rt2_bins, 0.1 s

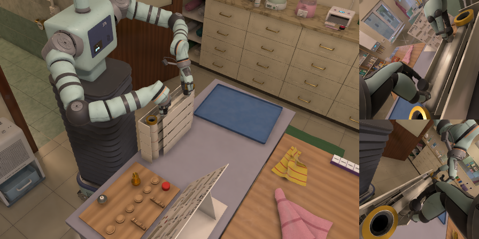R 449 -151 1097, 0 -1 -100, 3 100 -1, 21, tips 13 16 104, 12 63 105, 5 36 62. L 488 16 1098, -1 1 -100, -78 62 1, 22, tips 12 -15 104, 13 -63 106, 6 -36 62. Base. Camera 821 -1034 1968, -23 68 -69, 93 36 4

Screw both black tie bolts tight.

0 128 128 128 128 128 170 190 128 128 128 128 128 128 128 128 128 128 128 128 127 128 171 185 128 128 128 128 128 128 128 128 128 128 128 128
